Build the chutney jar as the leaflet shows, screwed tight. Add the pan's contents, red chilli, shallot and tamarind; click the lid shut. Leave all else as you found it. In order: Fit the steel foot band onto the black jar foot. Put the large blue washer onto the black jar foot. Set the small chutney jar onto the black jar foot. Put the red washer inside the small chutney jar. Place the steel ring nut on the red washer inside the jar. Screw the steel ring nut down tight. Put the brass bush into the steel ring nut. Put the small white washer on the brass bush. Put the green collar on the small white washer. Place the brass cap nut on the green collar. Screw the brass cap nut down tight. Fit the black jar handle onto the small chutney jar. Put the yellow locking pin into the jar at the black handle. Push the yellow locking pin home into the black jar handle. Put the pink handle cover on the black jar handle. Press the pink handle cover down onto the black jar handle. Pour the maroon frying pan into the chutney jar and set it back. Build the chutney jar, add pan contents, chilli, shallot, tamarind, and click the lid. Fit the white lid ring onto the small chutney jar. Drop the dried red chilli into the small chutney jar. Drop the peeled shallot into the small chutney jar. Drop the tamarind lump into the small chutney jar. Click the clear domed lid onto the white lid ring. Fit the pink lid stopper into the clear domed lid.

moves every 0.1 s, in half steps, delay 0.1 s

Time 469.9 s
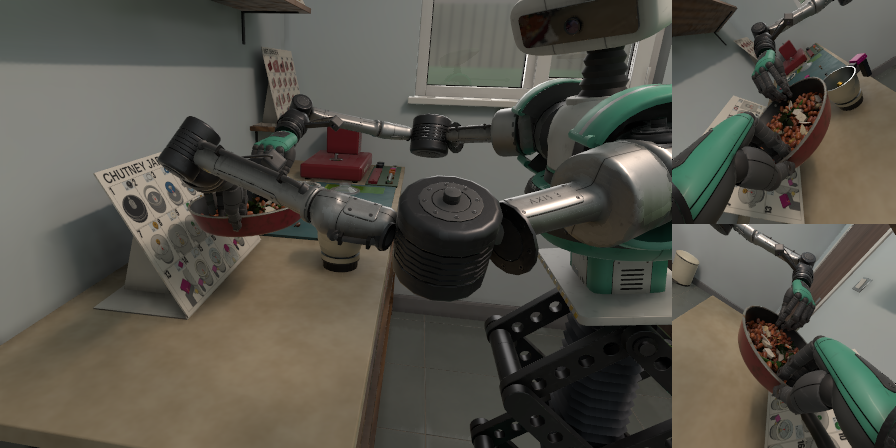C519 R472563487489594466471465411000t515541624i521553626m502553625r488555622l473555609e561539537 L463563437502594535497535406000t516459624i522448626m504446626r488443621l473442609e529539355

B500438500
B500438500
B500441500
B500447500
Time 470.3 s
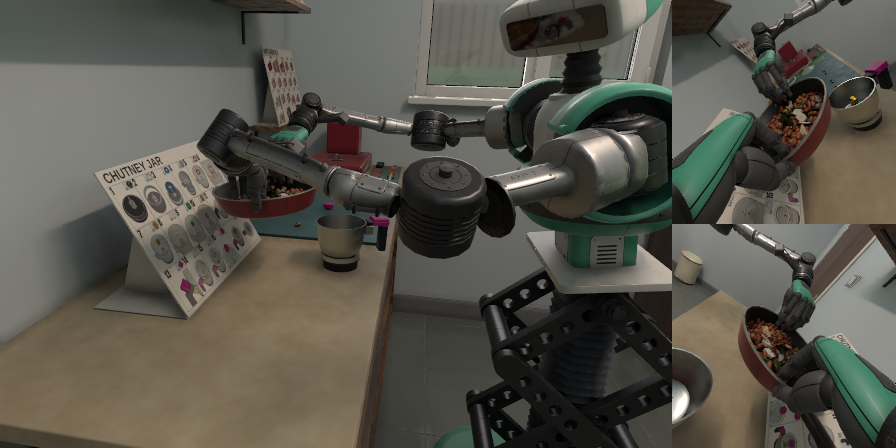C519 R476563513489593466471464411000t515541624i521553626m502553625r488555622l473555609e566539563 L468563463502594535497535406000t516459624i522448626m504446626r488443621l473442609e533539380

L500498496500498502500 B501455500
B501464500
B500474500
B500486500
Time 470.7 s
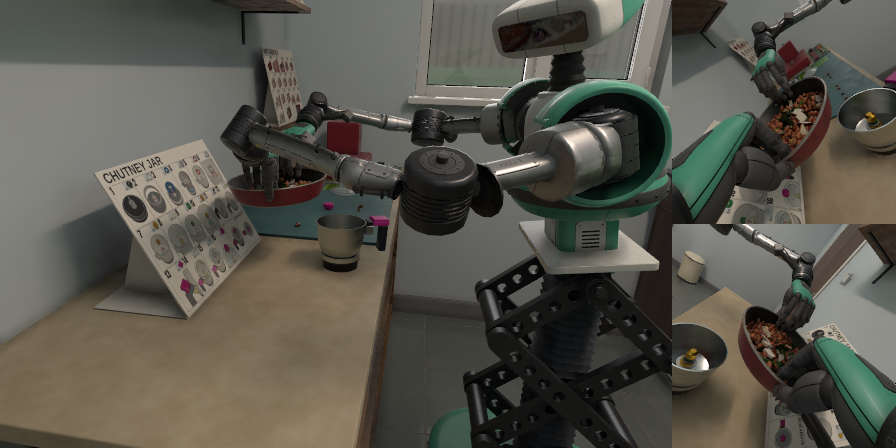C519 R479563531489593466471464411000t515541624i521553626m502553625r488555622l473555609e569539582 L470563481501594535497535406000t516459624i522448626m504446626r488443621l473442609e537539399

hold
hold
hold
L502496500
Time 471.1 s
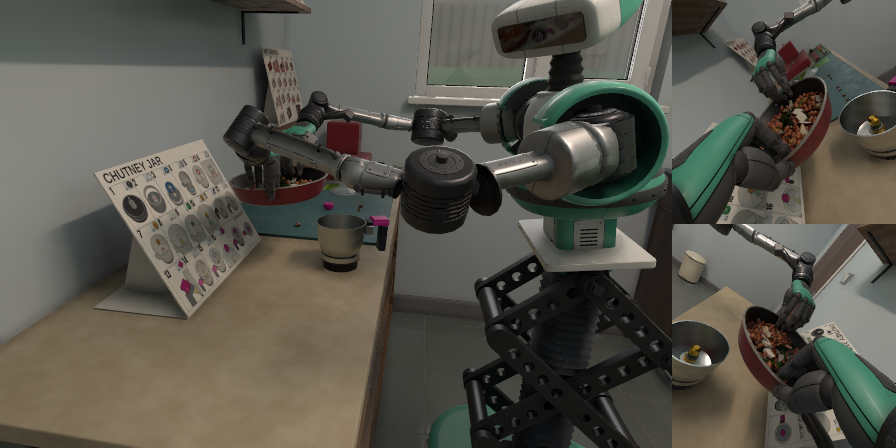C519 R479563532489593466471465411000t515541624i521553626m502553625r488555622l473555609e570539586 L470563482501594535497535406000t516459624i522448626m504446626r488443621l473442609e537539403

Rt504535481i498476488m503489493l500499500
hold
hold
Rm500490495l500499500
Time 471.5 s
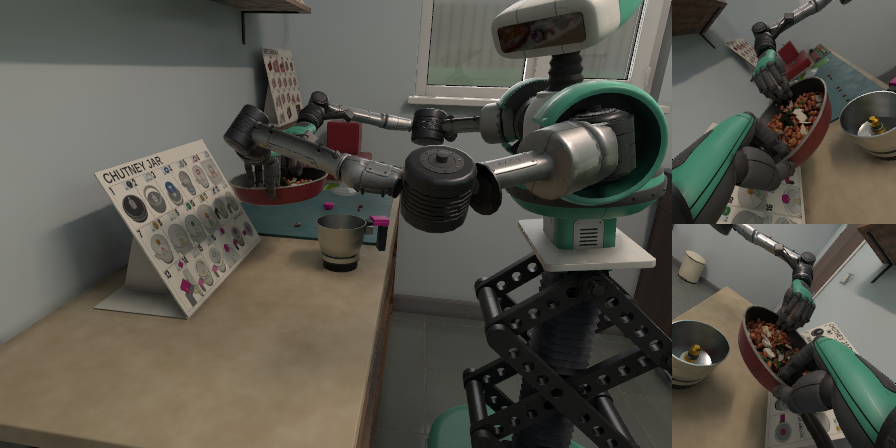C519 R479563533489593466471464411000t515541624i520553626m505553625r488555622l473555609e570539586 L471563483501594535497535406000t516459624i522448626m504446626r488443621l473442609e537539403

hold
hold
R500516502 L504516502
R500536502 L504534500
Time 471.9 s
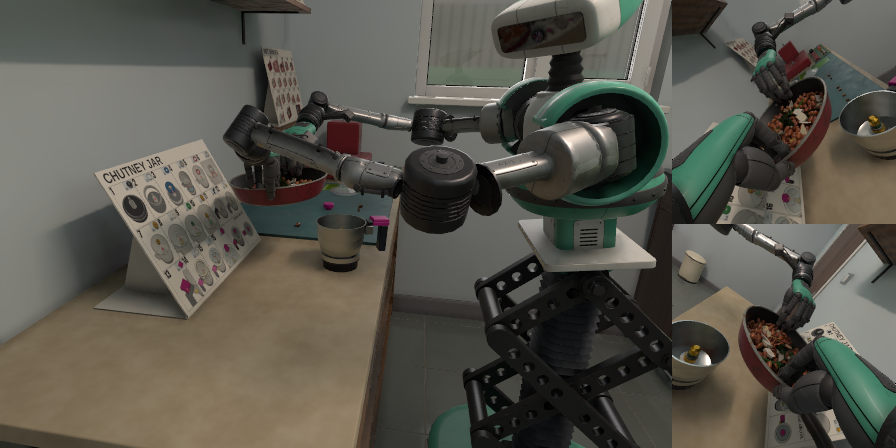C519 R479563533489593466471464411000t515541624i520553626m505553625r488555621l473554609e569539585 L471563483501594535497535406000t516459624i522448626m504446626r488443621l473442609e537539403

R502544502 L502544500
R502536502 L502538500
R502520502l500499499 L504522500
hold
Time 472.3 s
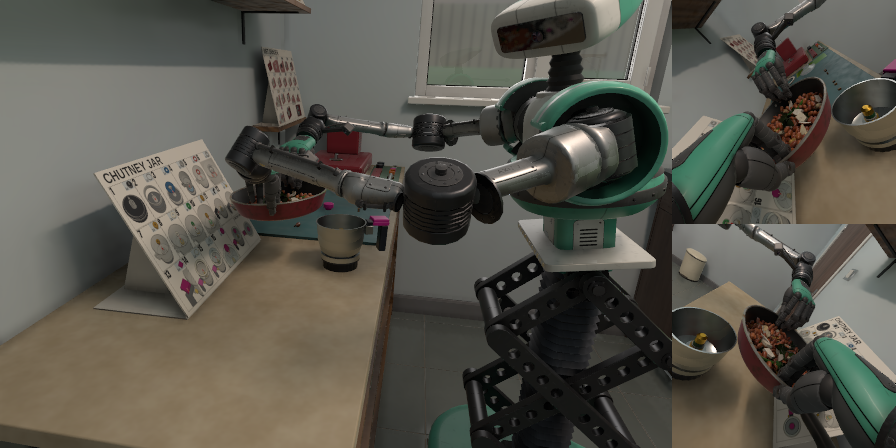C519 R479572533489593466471464411000t515541624i520553626m505553625r488555622l473554609e570543585 L471572483501594535497535406000t516459624i522448626m504446626r488443621l473442609e538543402

hold
hold
hold
hold
R508498503500502506500 L504498502501502508500
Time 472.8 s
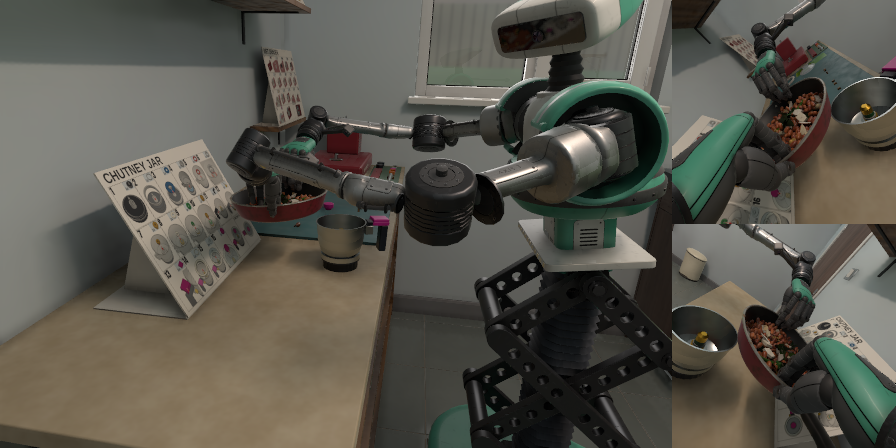C519 R479573533489593466471464411000t515541624i520553626m505553625r488555622l473553608e570544585 L471572483501594535497535406000t516459624i522448626m504446626r488443621l473442609e538544402

R514500505501502516500 L510498505501504516500
R518490503504502530500 L516488503502502530500
R522474498507500542500 L520476498505500542500
R526470496507500542500e552502542 L524472494507500542500e533504441
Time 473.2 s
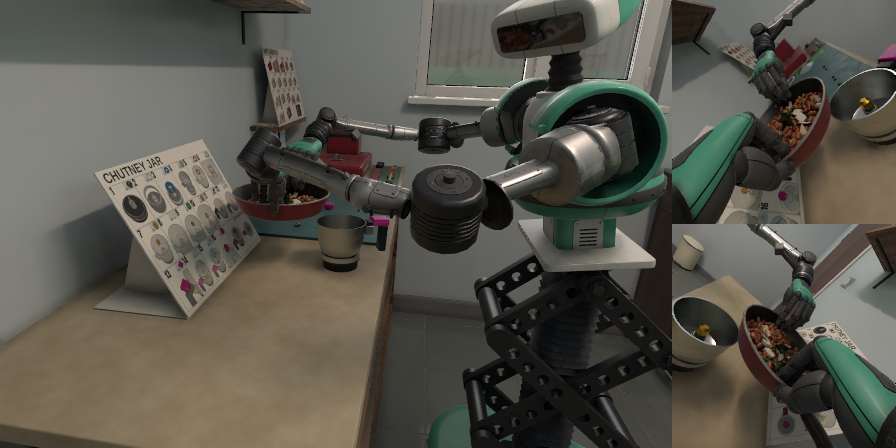C519 R481572534475591468476462411000t515541624i520553626m505553625r488555621l473553608e575546590 L472571484487592537491536407000t516459624i522448626m504447625r488443621l473442609e540545399

R526478496507500536500e547502536 L528478494507502538500e532502449
R526484496505500534500e544504528 L528486494507502534500e532504453
R525488492505500532500 L525488492507500534500m500510495r500503499
R522488472507500532500 L522486472505500534500
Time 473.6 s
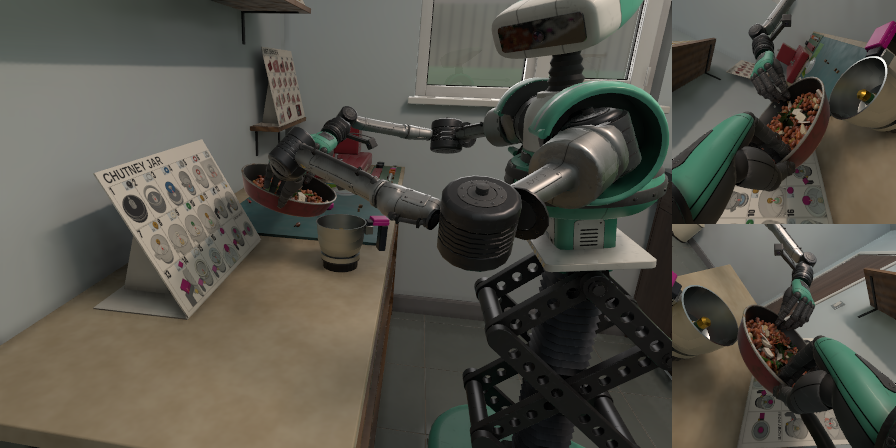C519 R485567533451582472487461409000t515541624i520553626m505553625r488555622l473553608e586547597 L477567483463583541480537409000t516459624i522448626m504447625r488444621l473442609e547546387

R519488466504500530500 L519488466504500530500
R523490532502500520500 L521492532503500518500
R524494592 L524496592503502508500
R501498510500500504500e504496504 L505496508500502506500e502498496
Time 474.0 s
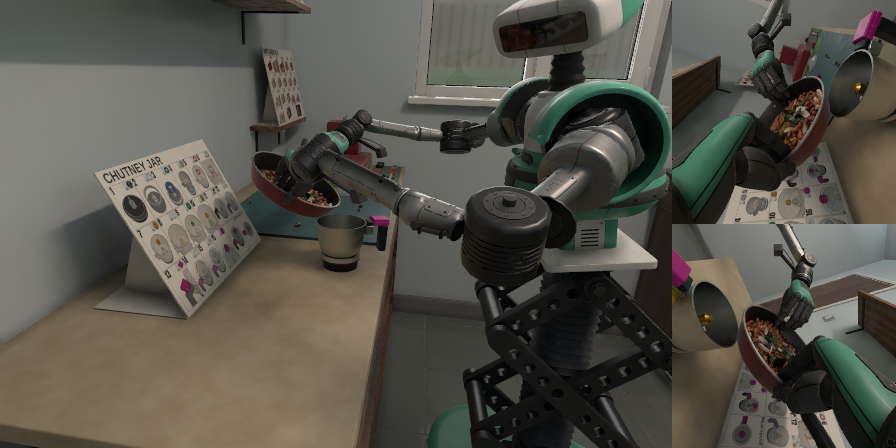C519 R489565535437574475493463407000t515541624i520553626m505553625r488555621l473553608e593548601 L481565484450574544474536410000t516459624i522448626m503447625r488445620l473442609e553547381

R482498399500500506500e450500476 L484496397501500508500e546490446
R499492460503500508500e494500497 L497496458503498508500e518496478
R525486580503500510500t505537479i499478489r500496498e558494527 L521494583503500508500e467504537
R513494535501502510500e525498512 L515492535501500508500e495502506
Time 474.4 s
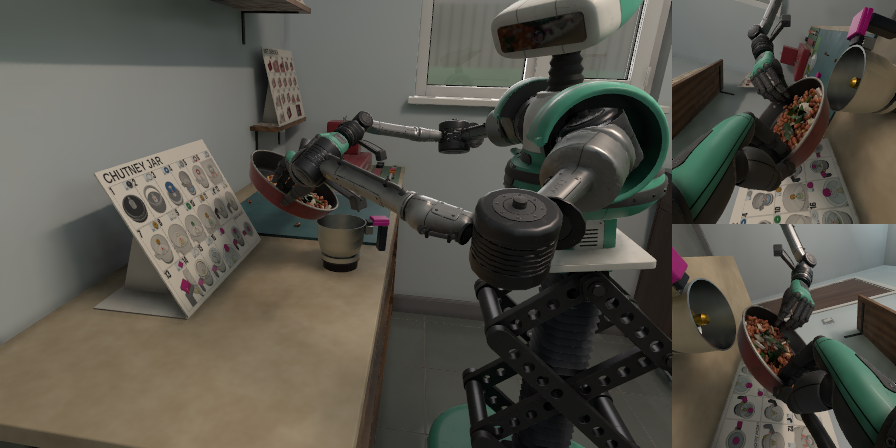C519 R489564531434571476495464407000t515541624i520553626m505553625r488555622l473553608e593548601 L480565481446571545472536411000t516459624i522448626m503447625r488445620l473442609e556547378

R490498421499500508500e458506479 L491492418499500510500t504465480i497523489m501511494e546494452
R499494468501500508500e492502497 L497496466501498510500e518498480
R520488579503500508500e558494525 L518498579505500508500e465504537
R510494529503502508500e523498510 L512494529503500508500e495502506
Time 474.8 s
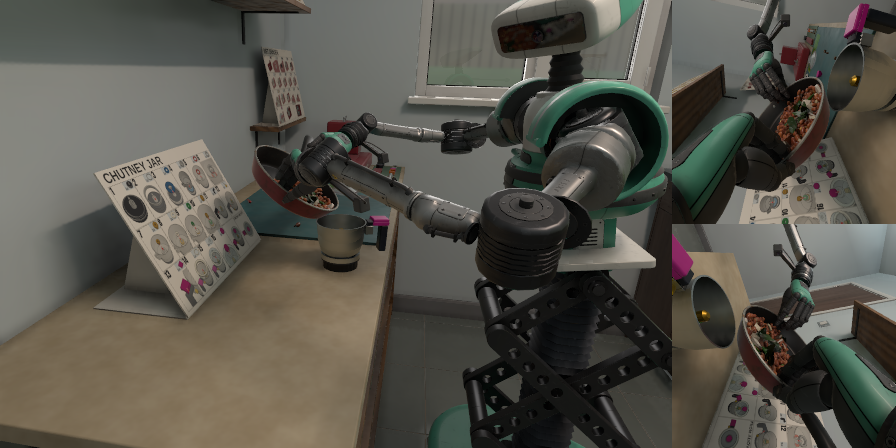C519 R489564532429567477497464407000t516541624i521553626m505553625r487556621l473553608e595548602 L481564482442567545470534411000t515460624i521448626m502447625r488445620l473442609e557547377

R489498419501500508500e454504480 L491490416499500508500e546494454
R501496468501498508500e492504497 L497496468501498508500e517498483
R521490583500500506500e558494523 L517498583503500508500e463504537
R509494531500502506500e523498510 L510494529502500506500e493500507
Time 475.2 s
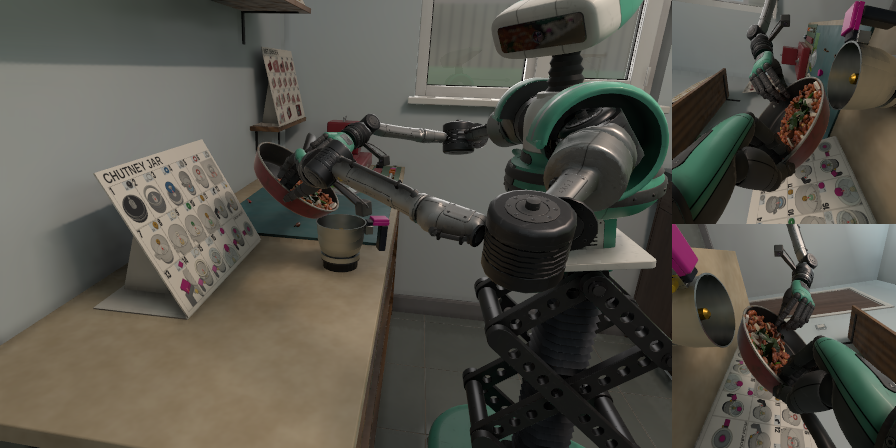C519 R490563532426563477499465406000t516541624i521553626m505553625r487555621l473553608e596549603 L481563481438563546468533411000t515460624i521448626m502448625r488445620l473442609e558547376

R487498417498500506500e452504480 L491492414500500506500e548492454
R499496468500500506500e490504497 L499498466500498506500e519498482
R521490583503500508500e560494523 L519498583503500508500e461504537
R511498531500502506500e523498508 L511496531501500508500e493502509
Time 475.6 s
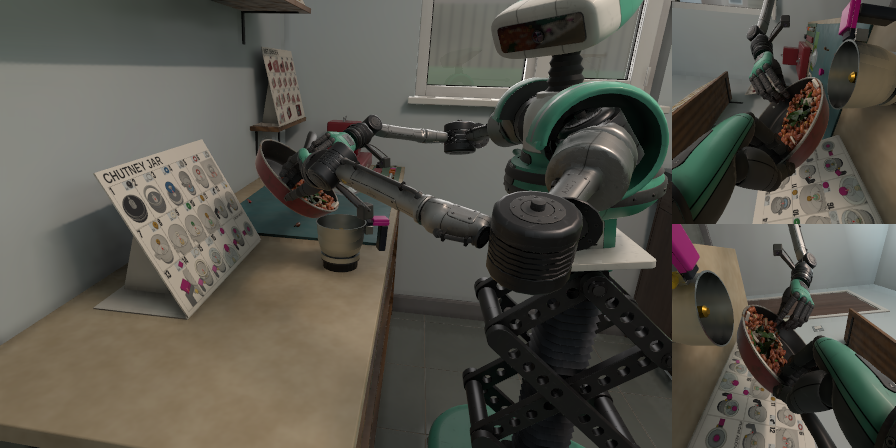C519 R490562532423560478501466406000t516541624i521553626m505553625r487556621l473553608e597549603 L482562481435560547467533412000t515460624i521448626m502448625r488445620l473442609e560547375

R487498417498500506500e450502480 L491492414500500506500e551492456
R499494462500500506500e486502495 L497498462500498504500e519496482
R521492583502500506500e558494521 L517500585502500504500e455504540
R512498543e527498510 L511496541500500506500e483502513
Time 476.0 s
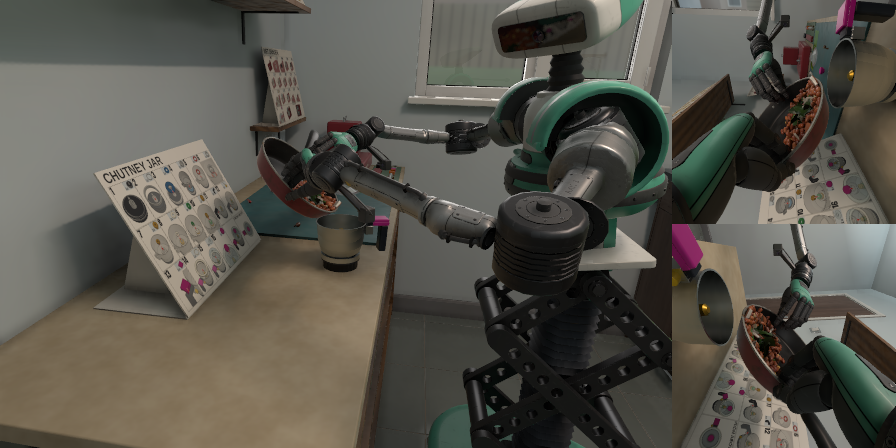C519 R491562531420557479502467406000t516541624i521553626m505553625r487556621l473553608e598549603 L483562481433557547466532412000t515460624i521448626m502448625r488445620l473442609e561547374

R487498419498500504500e446502480 L489492417e549492456
R496496446500500504500e475502492 L494498446500500504500e528496476
R518490577502500504500e556494520 L516498577504500504500e457502538
R516496569500500504500e543498515 L516496569502500504500e470502525
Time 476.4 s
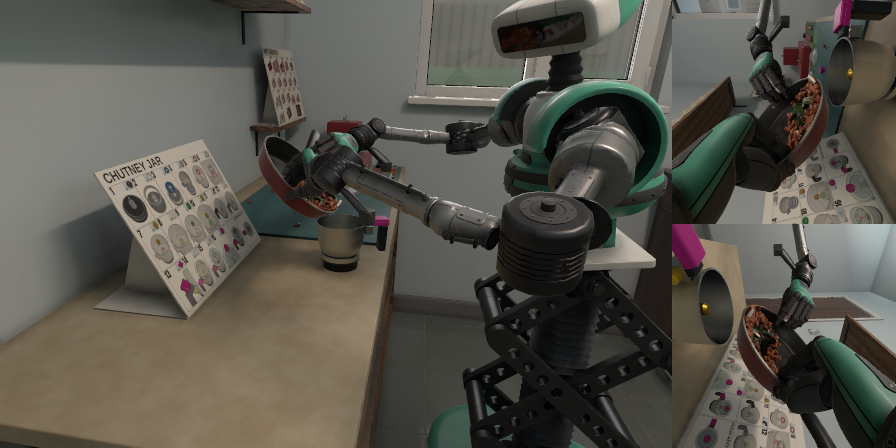C519 R491562530419554478503467405000t516541624i521553626m505553625r487556621l473553608e599549604 L483562480431555547464531412000t515460624i521448626m502448625r488445620l473442609e562547373

R491500439498500504500e459504485 L495494436498500504500e541494465
R486498403498500504500e446502482 L486498403500500504500e551494458
R507492507 L503500508
R516496577 L514500577
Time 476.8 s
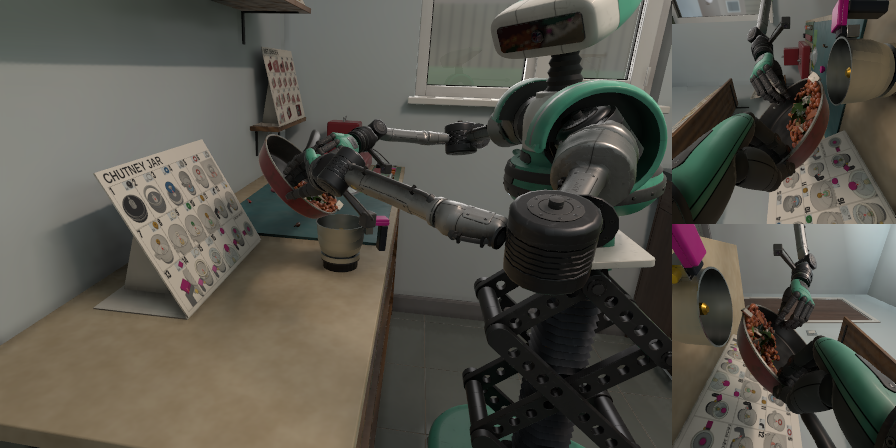C519 R491562526418552478505467406000t516541624i521553626m505553625r487556621l473553608e598549603 L482561476429553547464530412000t515460624i521448626m502448625r488445620l473442609e564547372

R508498544 L510494543
R499498490 L499496490498498500500
R498496472 L498498474
L499498484
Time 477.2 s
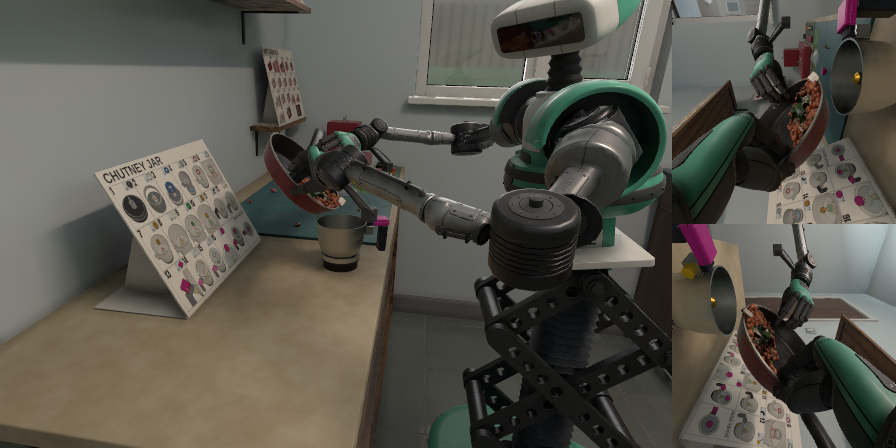C519 R492562533417552478504467406000t516541624i521553626m505553625r487555621l473553608e603549605 L484561483429553547464530412000t515460624i521448626m502448625r488445620l473442609e560547375

hold
hold
hold
L502498500
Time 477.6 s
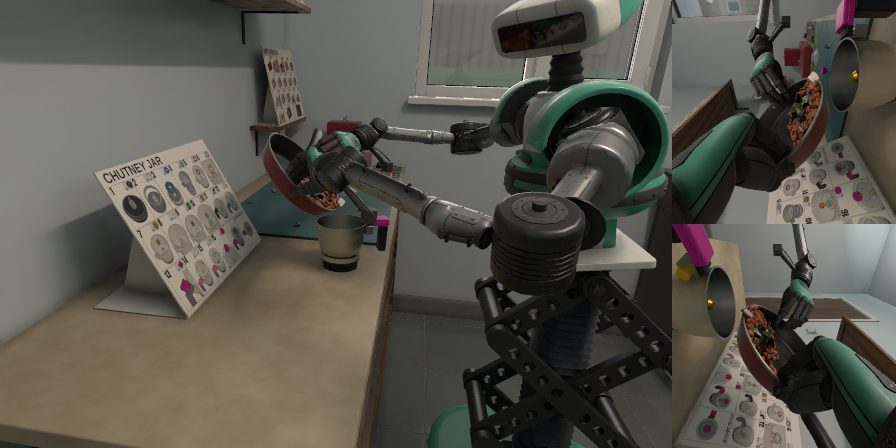C519 R492562532417552478504467406000t516541624i521553626m505553625r487555621l473553608e603549604 L483561482430553547464530412000t515460624i521448626m502448625r488445620l473442609e560547374

hold
hold
hold
hold
